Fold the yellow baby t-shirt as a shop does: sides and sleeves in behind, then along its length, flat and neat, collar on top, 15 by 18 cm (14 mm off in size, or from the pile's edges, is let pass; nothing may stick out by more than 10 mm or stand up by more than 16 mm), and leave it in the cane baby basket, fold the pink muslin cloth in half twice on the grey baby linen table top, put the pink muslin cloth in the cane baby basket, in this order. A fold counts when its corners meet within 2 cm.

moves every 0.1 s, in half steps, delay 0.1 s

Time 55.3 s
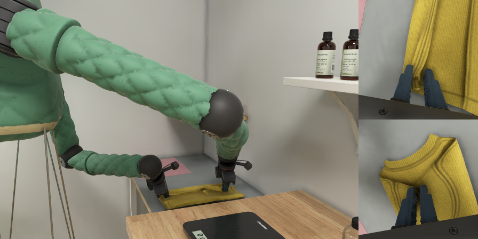C511 R549637570503591542512542410018e521532436 L487637559524574563526557422020e375610601

R499492498 L499494498
R499492498 L499496498
L500496496
R497494499499500498500 L500496496
R496496497497502499500 L499496494497500499500
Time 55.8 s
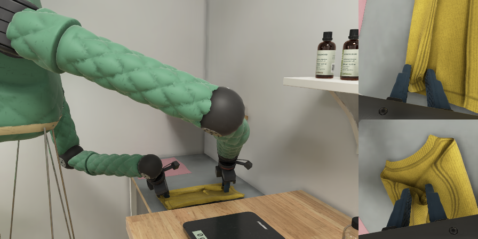C511 R550637570503590542512542410023e522531436 L487637558524574563526557422024e375610600

R495494498494504501505 L499496494495500498504
R494494501489506501500 L499494489490500499500
R492492502489506501503 L499492489487498498500e504502495
R492490502488508502500 L499490487485498497500
R491488500487508501500 L501490486485498497500
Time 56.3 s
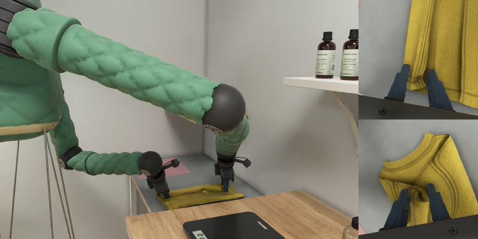C511 R549636569504593536507536407028e523529438 L488636555524578557527551419028e375611599

R489486501485508502500 L500486484485500497500
R489486501486508503503 L498484485485500497500
R490482503486508503500 L500482484485498497500
R491482500488508502500 L501482486487498498500
R491484500489506501500 L500482488490498499500
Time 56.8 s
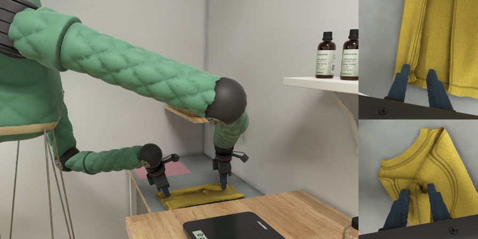C511 R547633570504597524500524403029e524526443 L488632551525585546529539413028e373612596

R494486501491504500500 L500484491492500498500
L499490494495500498500
R496494500498502501500
hold
R497496499
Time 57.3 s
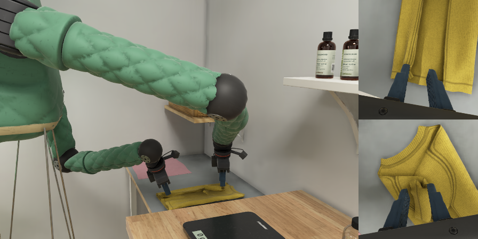C511 R546631570504598519497519402029e525523446 L488630549526587542530534411028e372612594

L498496501
hold
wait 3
R486498503496504497511 L497496499
R473500506494508497520
R465500511492508498500
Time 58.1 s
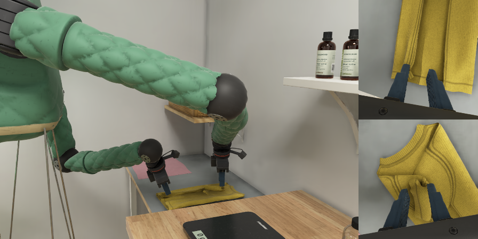C511 R544631570505598518495518402040e525523446 L488630549526587542530535411028e372612594

R468502509492508498507
R473502509491508496500
R473504506491508496505 L498498501
R479502503492508498500
R483504503492506498500
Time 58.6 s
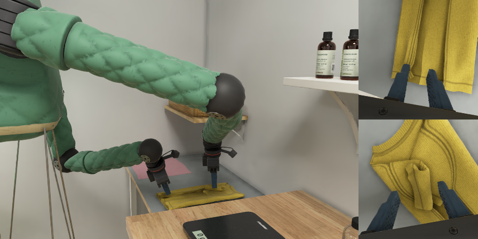C511 R538632572508599510488511401061e525523452 L488630550526587542530535411028e372612594

R488504502492506498500
R491504500490504499500
R494506497488504500500
R495510498488504502503
R495512498489504504500
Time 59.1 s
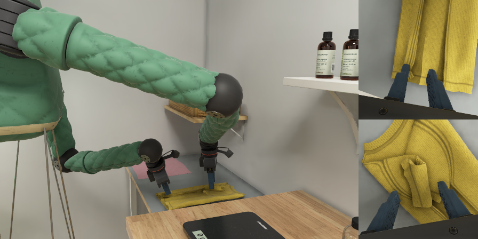C511 R535634572509600501484503401061e525524458 L488630550526587542530535411028e372612594

R497512499490504506500
R498510497490504506500
R496508497490504506500
R496504497493502504500
R496502497497500502500
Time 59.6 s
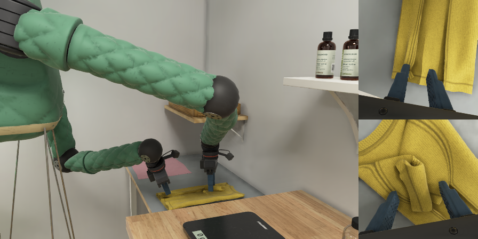C511 R535638572504600491480492402064e524525464 L488630550526587542530535411028e372612594

R496498493
R497498490
R497496486
R495498482
R495496480
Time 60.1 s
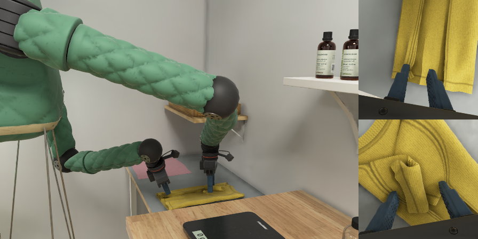C511 R534638570503599491481491402064e524526463 L488630550526587542530534411028e372612594

R495498480
R497496479
R494498478
R494496478
R495498480
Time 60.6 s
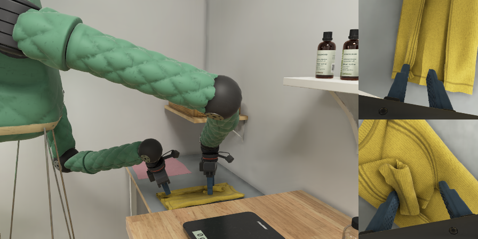C511 R534638565503600491481491402064e524525458 L488630550526587542530534411028e372612594

R496496481
R495498480
R495496480
R495496480
R494496481
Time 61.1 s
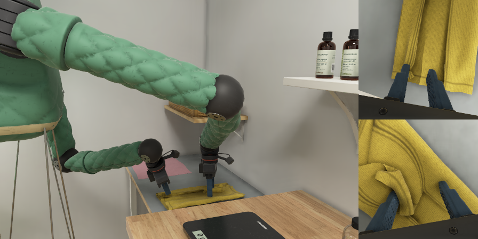C511 R533638560503600491481492402064e525524453 L488630550526587542530535411028e372612594

R494496481
R495496482
R496496481
R495496482
R496494484
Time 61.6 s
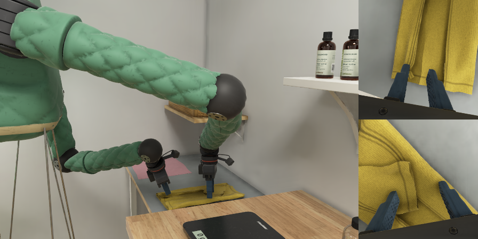C511 R532637555503600491481491402064e525524449 L488630550526587542530535411028e372612594

R496490489503500498500
R498486488507498496500
R498482488511496496500
R497478486513496495500
R496476489515494494500
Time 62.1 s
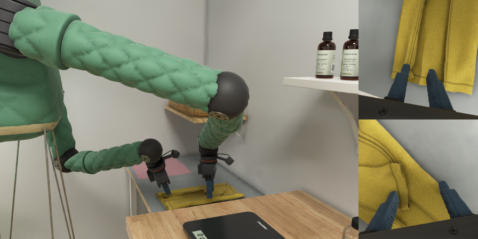C511 R532635551506600497482498402064e526522442 L488630550526587542530535411028e372612594

R497474490515494494500
R497482495511496496500
hold
hold
hold
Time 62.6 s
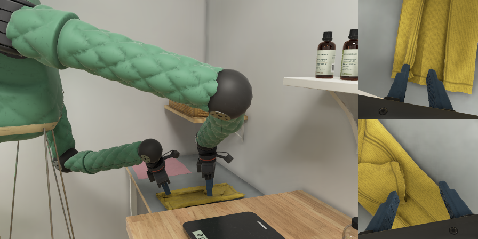C511 R532631550509599506485507401064e525520434 L488630549526587542530535411028e372612594

R498496501
L498498501500502500500
L497498502499504503500
L496500505499510507500e506498499
L497502506497514511500e503500496
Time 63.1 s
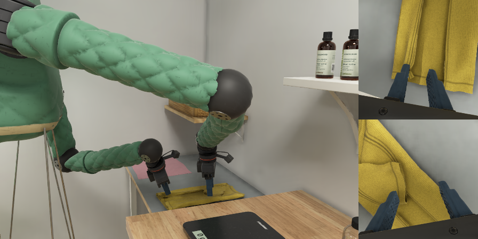C511 R532631550509599506485507401064e525520433 L488630550525587541527535410028e373612595

R498498501 L495502507496520514500e502500495
L495502507496526518500e501500497
L494502510496530521500e500500496
L492504511494536522500e500502496
L492504511491540521500e497502495
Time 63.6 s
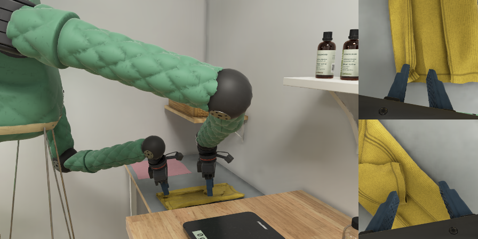C511 R532631550509599506485507401064e525520434 L488631552519592534502534406028e371612594

L493504513489544522500e497502495
L492502514489546522500e497500495
L489502513488548520500e495502496
L491500512487550517500e495502496
L492498514486552515500e497502495
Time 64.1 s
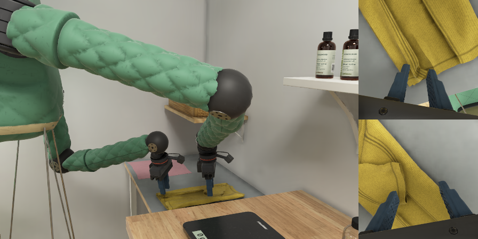C511 R532631550509599506485507401064e525520434 L486633555512598518458522412028e368613593

L492496514486552512500e497502495
L491496512485550511500e497502495
L490496510486546508500e497502495
L490496510485546506500e497500495
L492494511486542503500e498500497
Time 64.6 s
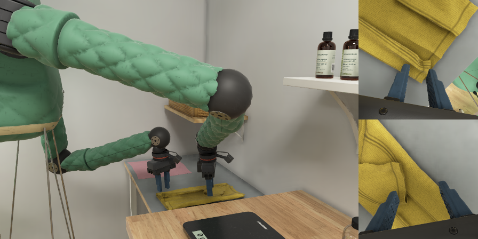C511 R532631550509599506485507401064e525520433 L484633558507600501422506437028e365613592

L492494511487538501500e499500498
L493494508488532500500e501502497
L493494508490526499500e501502497
L494494506493522499500e503500498
L495496503495516498500e504500500
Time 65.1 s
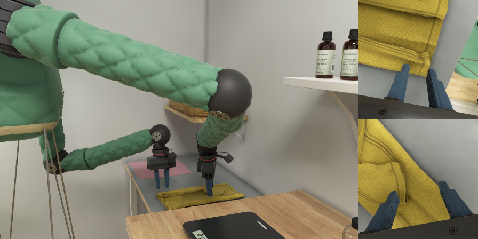C511 R532631550509599506485507401064e525520434 L483632560505599489407500463028e362613592

L497496502497508499500
hold
hold
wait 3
L497500499
hold
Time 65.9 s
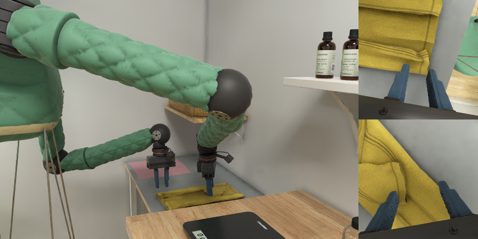C511 R532631550509599506485507401064e525520434 L483631560504599487405500468028e362613592

hold
hold
R492496493499506503503
R486494487501512506496
R481492483503514510500
R478492481504516511493e496504481
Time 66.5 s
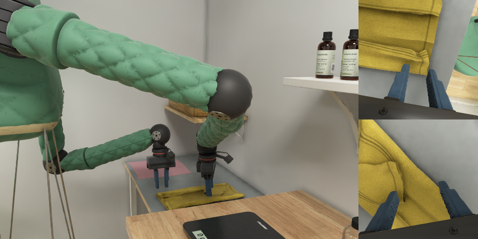C511 R531631548507600505481507402064e525520432 L483632560504599487405500468028e362613592

R475492480502518512500
R475492480503520514497
R472492479503522514500
R469494478503522514497
R469492478504524516500
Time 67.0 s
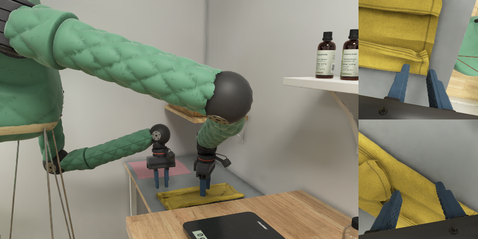C511 R525629543497600508464507407054e524521424 L483632560504599487405500468028e362613592

R468492479504524516497
R467494477503524514500
R466496480503526514497
R467496482505526513500
R465496483507526512500
